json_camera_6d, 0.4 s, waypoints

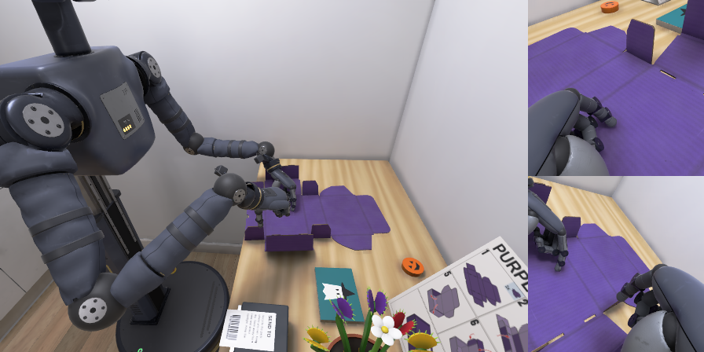R 29 113 727, 13 72 69, 83 -46 32, 53, tips 15 0 125, 15 93 126, 6 44 74, -10 40 66, -21 39 60. L 69 113 956, -14 98 15, -92 -18 35, 49, tips 17 -2 124, 15 -90 126, 7 -44 74, -10 -40 65, -21 -39 58. Base. Camera 660, -4 -82 -57
{"right": {"position": [0.029, 0.113, 0.727], "rotation": [-0.549, -0.525, 0.651, 0.826, -0.461, 0.325], "gripper": 0.053, "thumb": [0.015, 0.000, 0.125], "index": [0.015, 0.093, 0.126], "middle": [0.006, 0.044, 0.074], "ring": [-0.010, 0.040, 0.066], "little": [-0.021, 0.039, 0.060]}, "left": {"position": [0.069, 0.113, 0.956], "rotation": [-0.366, 0.095, -0.926, -0.921, -0.182, 0.345], "gripper": 0.049, "thumb": [0.017, -0.002, 0.124], "index": [0.015, -0.090, 0.126], "middle": [0.007, -0.044, 0.074], "ring": [-0.010, -0.040, 0.065], "little": [-0.021, -0.039, 0.058]}, "base": [0.000, 0.000, 0.000]}

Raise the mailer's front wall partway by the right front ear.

{"right": {"position": [0.015, 0.112, 0.735], "rotation": [-0.695, -0.413, 0.589, 0.702, -0.569, 0.429], "gripper": 0.029, "thumb": [0.015, 0.016, 0.124], "index": [0.015, 0.073, 0.125], "middle": [0.006, 0.044, 0.074], "ring": [-0.010, 0.040, 0.065], "little": [-0.021, 0.039, 0.060]}, "left": {"position": [0.067, 0.138, 0.899], "rotation": [-0.368, 0.095, -0.925, -0.921, -0.173, 0.348], "gripper": 0.049, "thumb": [0.015, -0.003, 0.124], "index": [0.015, -0.091, 0.126], "middle": [0.007, -0.044, 0.075], "ring": [-0.010, -0.040, 0.065], "little": [-0.021, -0.039, 0.059]}, "base": [0.000, 0.000, 0.000]}
